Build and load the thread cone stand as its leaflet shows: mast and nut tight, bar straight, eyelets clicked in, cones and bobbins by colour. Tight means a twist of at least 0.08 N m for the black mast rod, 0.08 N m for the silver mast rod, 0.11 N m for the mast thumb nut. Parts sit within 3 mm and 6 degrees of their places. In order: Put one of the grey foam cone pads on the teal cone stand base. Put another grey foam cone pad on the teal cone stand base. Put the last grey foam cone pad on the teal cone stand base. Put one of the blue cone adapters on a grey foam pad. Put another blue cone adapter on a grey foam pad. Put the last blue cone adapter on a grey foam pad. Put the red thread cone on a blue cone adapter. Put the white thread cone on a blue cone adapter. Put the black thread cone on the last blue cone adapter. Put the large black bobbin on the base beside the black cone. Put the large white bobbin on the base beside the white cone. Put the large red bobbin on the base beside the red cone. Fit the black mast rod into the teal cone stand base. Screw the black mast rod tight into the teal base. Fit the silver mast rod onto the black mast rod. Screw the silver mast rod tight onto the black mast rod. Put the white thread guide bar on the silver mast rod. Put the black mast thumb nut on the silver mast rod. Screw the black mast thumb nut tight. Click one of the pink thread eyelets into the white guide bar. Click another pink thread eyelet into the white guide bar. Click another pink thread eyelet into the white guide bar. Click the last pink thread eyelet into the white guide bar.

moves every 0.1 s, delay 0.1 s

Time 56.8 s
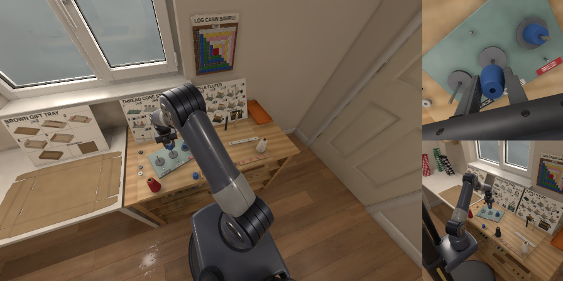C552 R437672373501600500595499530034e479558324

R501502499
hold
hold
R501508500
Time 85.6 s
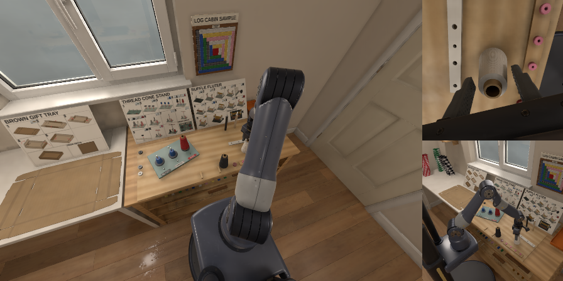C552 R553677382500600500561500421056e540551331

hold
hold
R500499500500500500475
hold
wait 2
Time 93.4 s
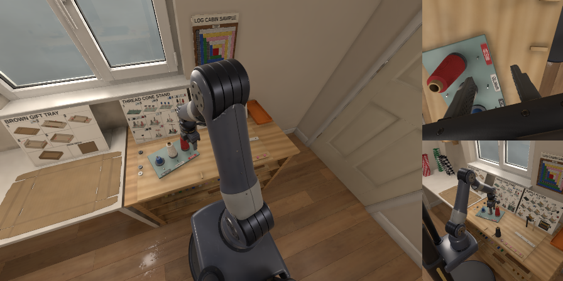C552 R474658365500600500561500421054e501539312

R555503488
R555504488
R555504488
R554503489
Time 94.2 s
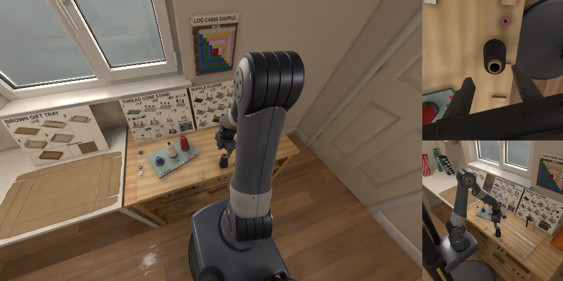C552 R516664355499600500561501421057e521534309

hold
hold
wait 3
R500500500
R499501500
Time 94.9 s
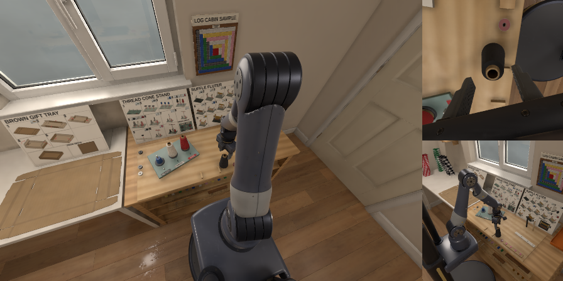C552 R516665355499600500561500421057e521535309

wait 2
R501499500
R501500500
R501507499
R501515499500500499500
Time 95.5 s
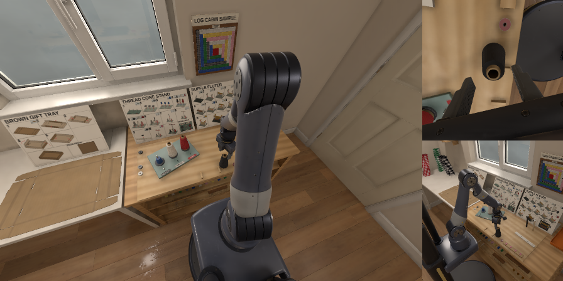C552 R516665355499600500561501421057e521535311

R501520500
R501521499
R501517499
R500511500
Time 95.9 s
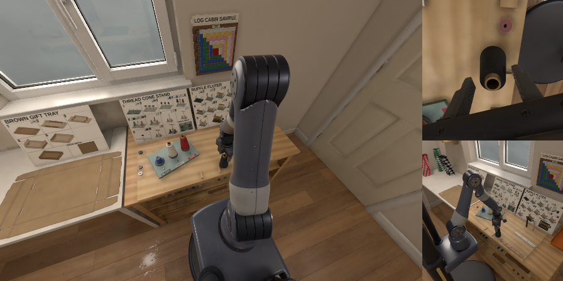C552 R516674355500600500561500421057e520539318

R500505500
hold
hold
hold
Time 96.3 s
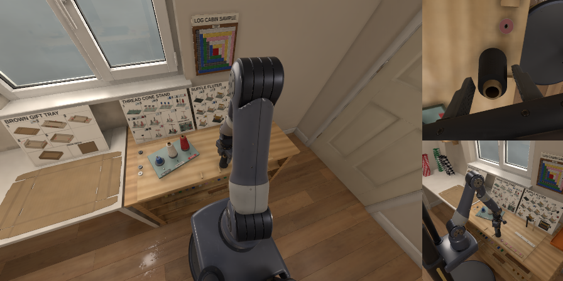C552 R516676355500600500561500421057e520540319

R500500500500500500475
hold
hold
hold
hold
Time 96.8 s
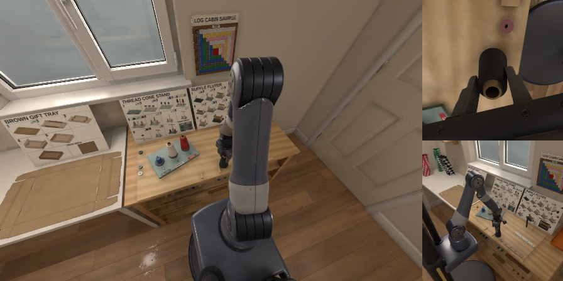C552 R516676355500600500561500421040e520540320

hold
R501499499500500500492
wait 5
R497488500
R491478500
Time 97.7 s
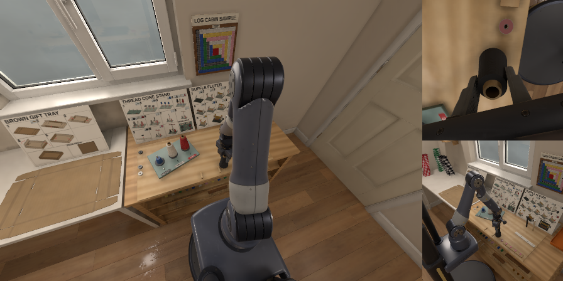C552 R516674355500600500561500421039e519539318

R473475500
R455476501
R445477502500500501500
R443477502
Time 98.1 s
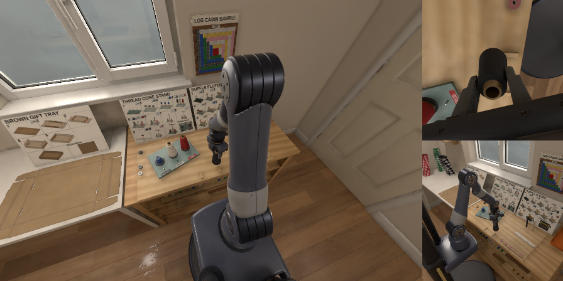C552 R502665356501600500561500421039e515536311

R442477501
R441477501
R441477502
R443478502500500501504
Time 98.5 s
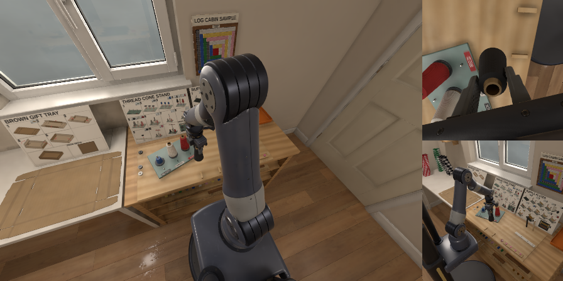C552 R477655357501600500561500421038e506535306

R443478502
R443478502
R442477502
R443478502
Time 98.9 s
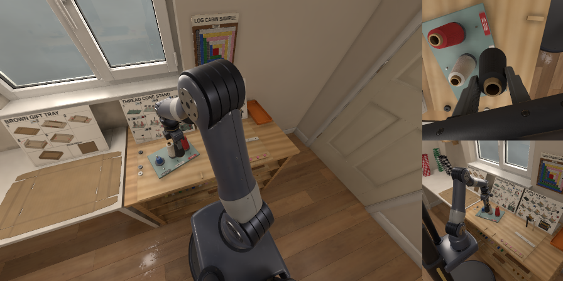C552 R451646358501600500561500421038e497537305

R443481502
R446488501
R454506501
R465524501500500501500
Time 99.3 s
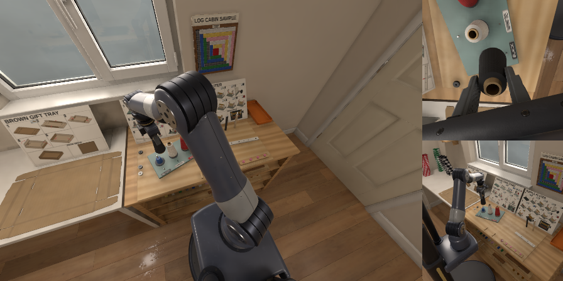C552 R427640359501600500561500421038e485543307

R481530501
R494525500
R501513500500500501500
hold
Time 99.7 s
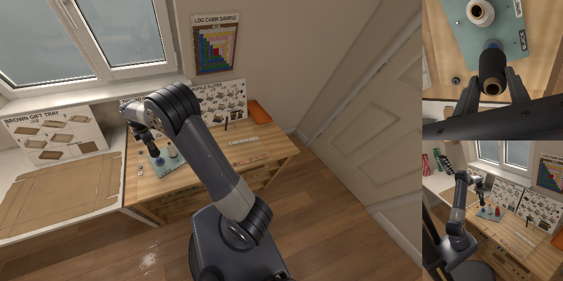C552 R419652359500600500561500421038e476551311

hold
R501498499
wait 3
R502498499
hold
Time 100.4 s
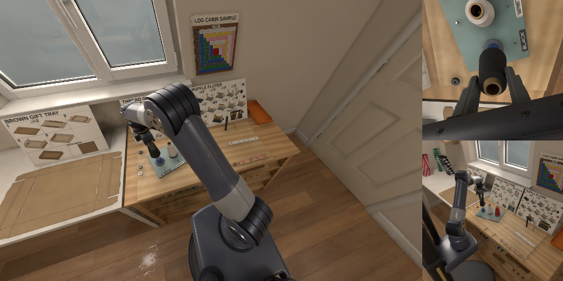C552 R419652359500600500561500421038e476551311

hold
hold
R502507500
R502516500500500499500
R501522500
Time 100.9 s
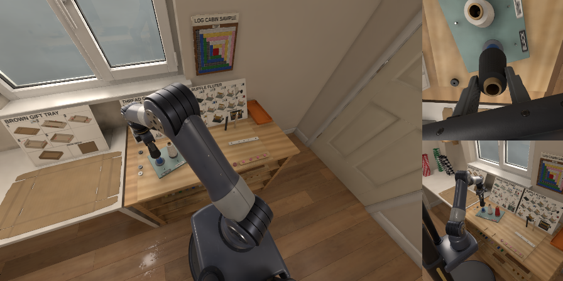C552 R420655359501600500561500421038e475552312

R500523500
R501521500500500500500
R502517500
R501509500
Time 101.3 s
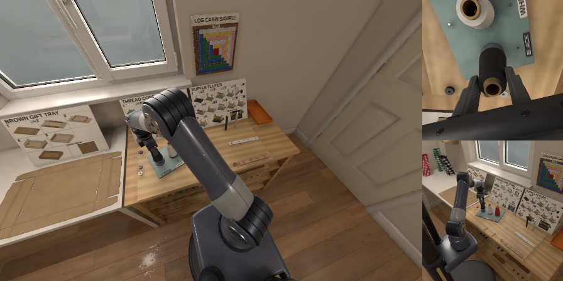C552 R420665360501600500561499421038e472557315

R501502499
hold
hold
R501505499
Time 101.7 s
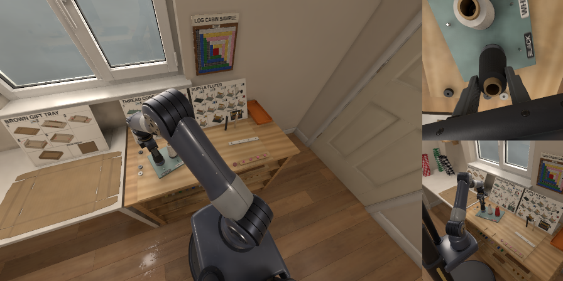C552 R420665359501600500561499421038e472557315

R501511499
R501510500
R502505500
R502502500
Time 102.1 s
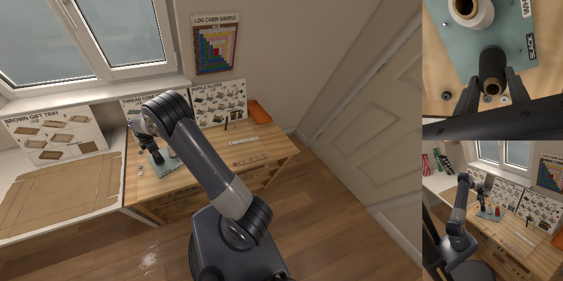C552 R420669359501600500561499421038e471559316

R501500499
hold
hold
R501500499500500500515
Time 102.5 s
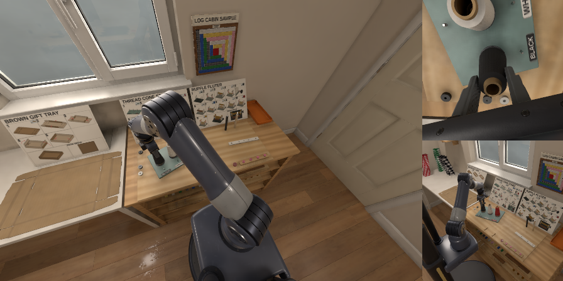C552 R420670359501600500561499421038e471559316

hold
R501499500
hold
hold
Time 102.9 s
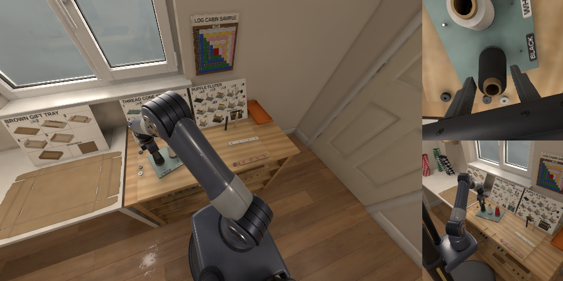C552 R420670359502600500561499421053e471559316

hold
R501488499
R499477499500498500497
R489467496502491499500
R475466492503482497494
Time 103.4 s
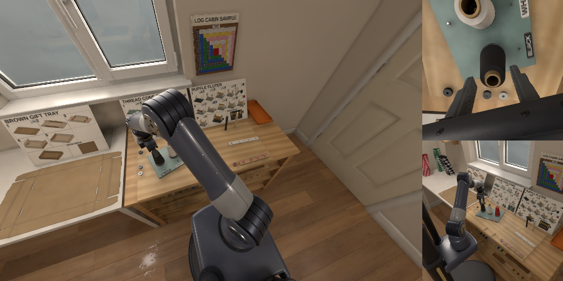C552 R417661359502600501566500424050e472556313

R461480488505472496500
R454499487507467496500
R456517488507469497500
R463529490506474498496
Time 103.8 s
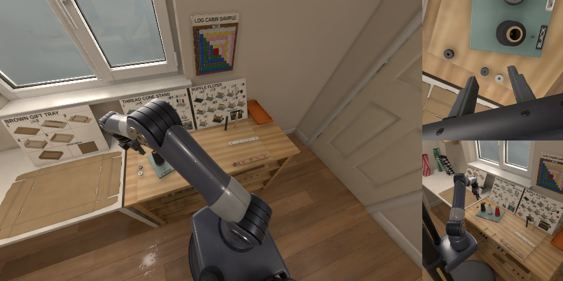C552 R399660354505599511592500460046e461563309

R475538493504482499500
R485542496503490500500
R494544499502495501500
R499542499
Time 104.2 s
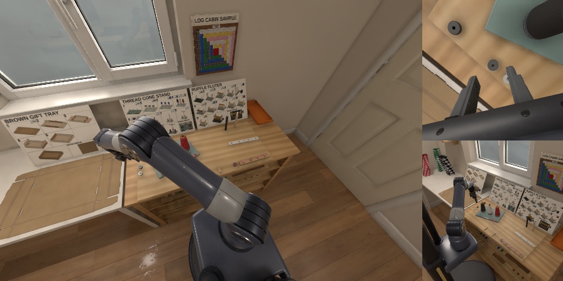C552 R391675352504599517598500478042e454572308

R501534499
R501524499
R501512500
hold
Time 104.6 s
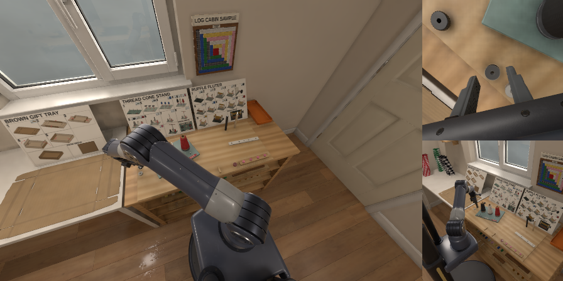C552 R391689352503599517598500479042e450581310

hold
R501499499
R500500499
R500505500
R500511500500500499500
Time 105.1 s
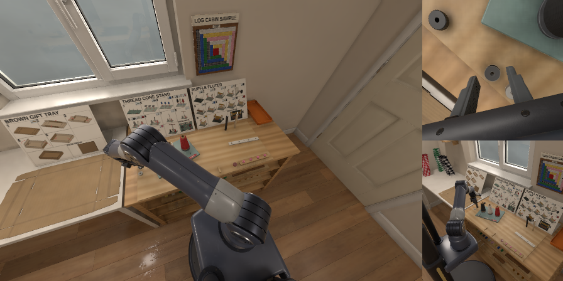C552 R391690352503598517598501478042e450581310

R500511500
R500509499
R501504500
hold
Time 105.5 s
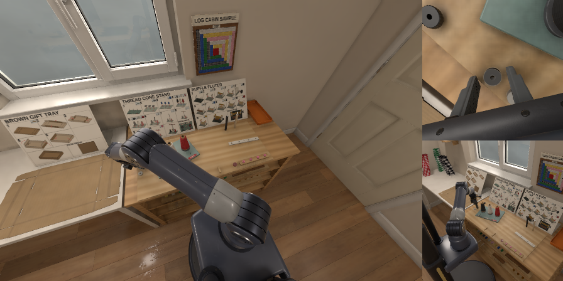C552 R391695352504598517598499478042e449585311

hold
R501499499500500500475
hold
hold
hold
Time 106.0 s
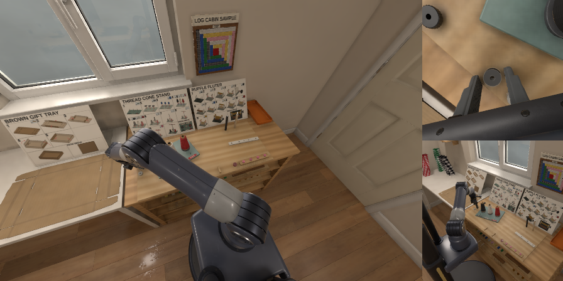C552 R391695352504598517598499478027e449585311

hold
hold
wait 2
R501488500
R501476500
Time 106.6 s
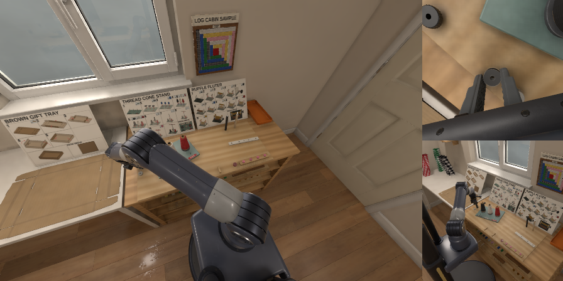C552 R391694352504598517598499478024e449586311

R501461499
R503451499
R505443499500498500500
R511443498500495500500
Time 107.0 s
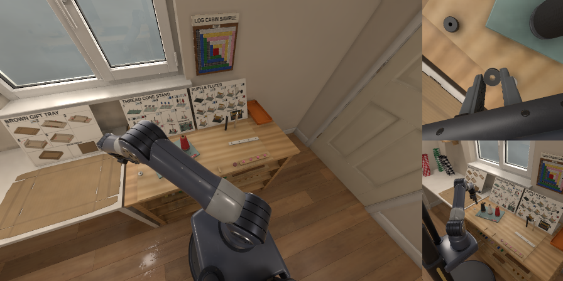C552 R391676352504598517598500479024e452576309

R523450496500490500500
R536460495500484500500
R546476494500478500500
R552491493500475500500
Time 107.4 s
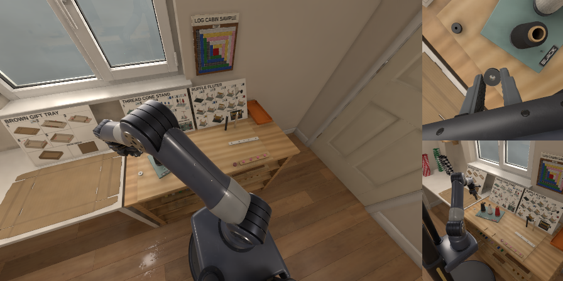C552 R402657351500598518600501498024e464558305

R552507493500475499500
R547519493500478499500
R537531495500482500500
R526538496500487500500
